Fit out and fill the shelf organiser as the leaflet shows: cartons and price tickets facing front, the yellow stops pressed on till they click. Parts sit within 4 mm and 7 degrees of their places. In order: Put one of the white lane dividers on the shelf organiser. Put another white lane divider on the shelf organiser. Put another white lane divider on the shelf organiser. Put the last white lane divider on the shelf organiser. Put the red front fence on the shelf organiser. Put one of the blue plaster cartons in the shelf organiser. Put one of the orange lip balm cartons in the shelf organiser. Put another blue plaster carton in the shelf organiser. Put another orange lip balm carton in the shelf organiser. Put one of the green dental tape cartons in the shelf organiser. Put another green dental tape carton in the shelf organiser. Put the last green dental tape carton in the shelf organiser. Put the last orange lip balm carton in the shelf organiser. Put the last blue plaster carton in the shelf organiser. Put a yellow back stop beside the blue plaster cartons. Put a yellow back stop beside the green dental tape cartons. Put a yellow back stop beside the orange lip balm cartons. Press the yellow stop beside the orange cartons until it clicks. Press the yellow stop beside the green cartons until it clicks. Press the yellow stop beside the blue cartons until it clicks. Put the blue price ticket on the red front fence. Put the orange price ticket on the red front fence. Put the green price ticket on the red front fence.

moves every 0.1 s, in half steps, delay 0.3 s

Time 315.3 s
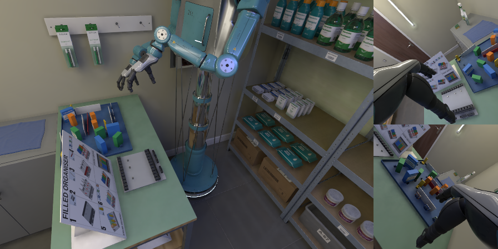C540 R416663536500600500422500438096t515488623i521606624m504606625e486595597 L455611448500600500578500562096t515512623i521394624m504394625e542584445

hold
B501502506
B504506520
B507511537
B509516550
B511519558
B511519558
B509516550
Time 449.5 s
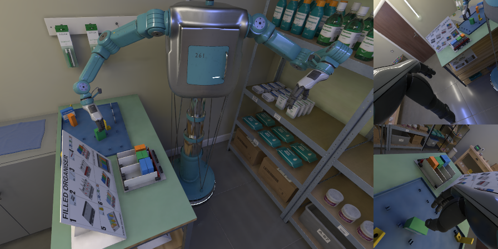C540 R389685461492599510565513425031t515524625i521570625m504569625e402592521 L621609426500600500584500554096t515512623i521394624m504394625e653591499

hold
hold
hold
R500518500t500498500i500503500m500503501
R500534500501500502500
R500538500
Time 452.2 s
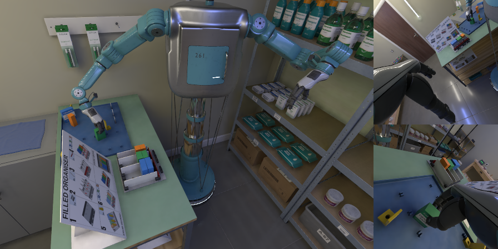C540 R385695465495600505575507434022t516529624i521566625m504566626e407603515 L621609426500600500584500554096t515512623i521394624m504394625e653591499

R501452497500502500500
R508422483501510502500
R521406469503518503500
R533418452506528504500e491460535
R539440441506536504500t500511497m500496499e505496522
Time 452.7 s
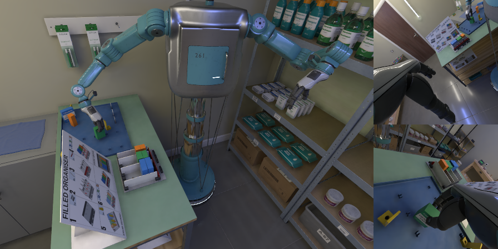C540 R385690465494600505574508434022t516529625i521565625m504565625e405599518 L621609426500600500584500554096t515512623i521394624m504394625e653591499

R540458438506540504500e514520511
R542470442506542504500e513526501
R542478446505544502500e505516491
R542482446505544502500e497508484
R542486448507546501500
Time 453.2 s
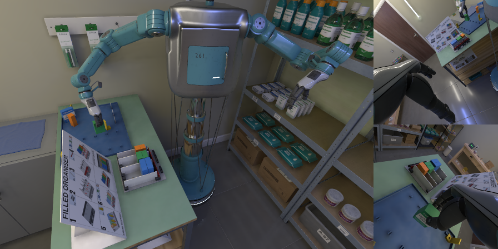C540 R393672453493599512554514417022t515529624i521565625m504565625e404592526 L621609426500600500584500554096t515512623i521394624m504394625e653592499

R545488449506548499500
R549488449504552500500
R553488448506558499500
R557488446506566499500
R562488443506572499500e536564438
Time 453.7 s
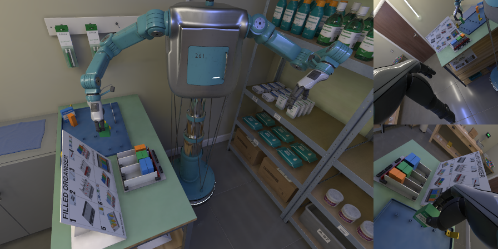C540 R405667439497598520515521403022t515529624i521566625m504565626e404596521 L621609426500600500584500554096t515512623i521394624m504394625e653592499

R570490440505582498500
R576492439504590498500
R578502445504590498500e571564409
R575516453503586497500e579556416
R557532466501564497500
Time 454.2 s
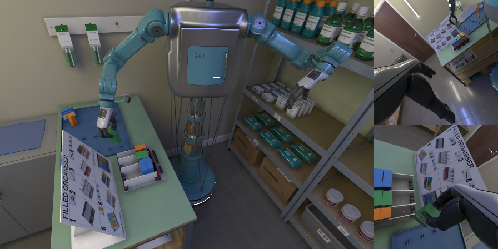C540 R421664424513596523455527415022t515529624i521566625m504565626e412611505 L621609426500600500584500554096t515512623i521394624m504394625e653591499

R536540482500538500500
R515528493500518500500
hold
R500500500
hold
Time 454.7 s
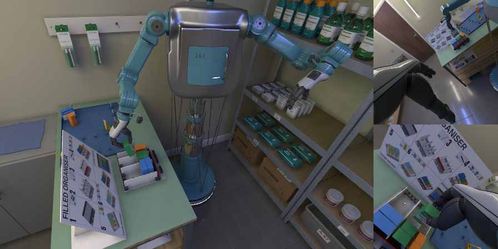C540 R438669412526596512413529460022t515529624i521566625m504565626e430625488 L621609426500600500584500554096t515512623i521394624m504394625e653592499

R500504500
R501524502498498501500
R502546504498494501500
R502562504
R503570501498496501500
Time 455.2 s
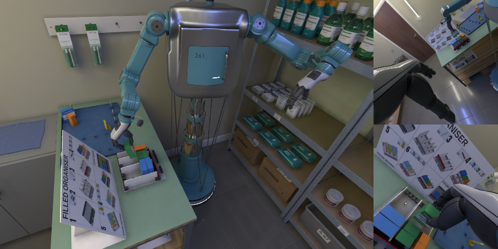C540 R439671412527596511412529462022t515529624i521566625m504565626e431625487 L621609426500600500584500554096t515512623i521394624m504394625e653592499

R503570501
R503564501
R503546503
R503526503
R503510501
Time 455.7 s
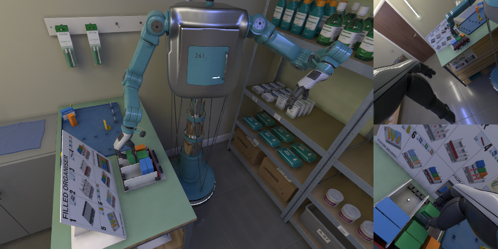C540 R439689413526596512414528458022t515529624i521566625m504565626e434627490 L621609426500600500584500554096t515512623i521394624m504394625e653592499

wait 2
R500500500
Rt500508498i500495499m500497499
Rt500503500i500498500m500499500
Rt500499500i500501500m500501500
Rt500499500i500501500m500501500
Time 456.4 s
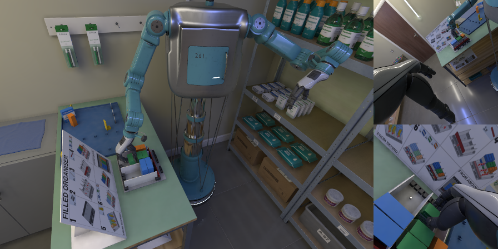C540 R440694413526596511414528458022t515529624i521566625m504565626e436628490 L621609426500600500584500554096t515512623i521394624m504394625e653592499

Rt500498500i500502500m500502500
Rt500498500i500503500m500503500
Rt500497500i500503500m500503500
Ri500502500
hold
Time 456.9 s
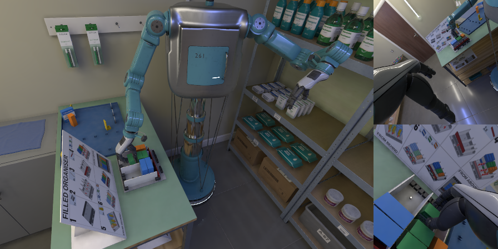C540 R440694413526596511414528458025t515527625i521567625m504567626e436628490 L621609426500600500584500554096t515512623i521394624m504394625e653592499

hold
hold
R500494500
R500486500
R500480500
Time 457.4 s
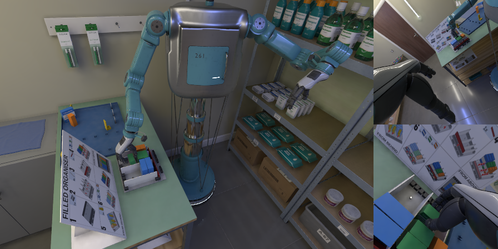C540 R440694413526596511414528458031t515524625i521570625m504570626e436628490 L621609426500600500584500554096t515512623i521394624m504394625e653592499

R498476505
R485472524501496493500e468486527
R470470551500492485500
R450480579501486478500
R436492601502482475500
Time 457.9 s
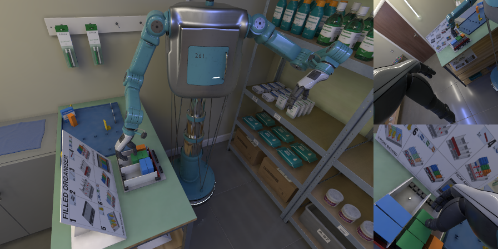C540 R440689414526596511414529458031t515524625i521570625m504570626e435628490 L621609426500600500584500554096t515512623i521394624m504394625e653592499

R427496605503480477500
R422498603503480481500
R417498599504480485500
R414500596506480489500
R410500591505480496500
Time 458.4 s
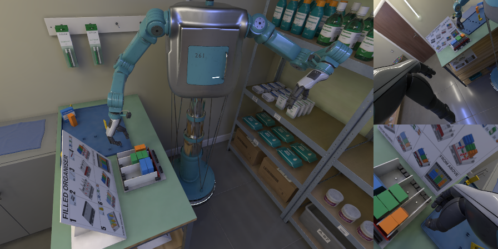C540 R425685438542589517428544446031t515524625i521570625m504570626e420618512 L621609426500600500584500554096t515512623i521394624m504394625e653592499

R405498587505480502500
R401498582505480506500
R398498576503480512500
R395498569502480519500e505486526
R392498566500482524500e522512525
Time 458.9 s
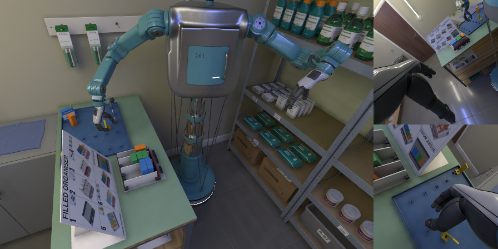C540 R401684463542586529442550436031t515524625i521570625m504570626e411601529 L621609426500600500584500554096t515512623i521394624m504394625e653592499

R391498560498482529500e522516521
R389498555497480532500e519514513
R386498549495480537500
R386500545492482541500
R387502538491482544500
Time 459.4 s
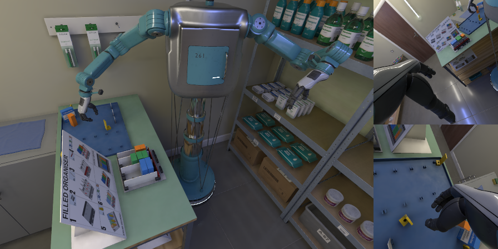C540 R371684481518592534445538426031t515524625i521570625m504570626e413598535 L621609426500600500584500554096t515512623i521394624m504394625e653592499

R393506531489484544500
R419512521491488535500
R452518511495492524500
R477514504497496512500
R493506499
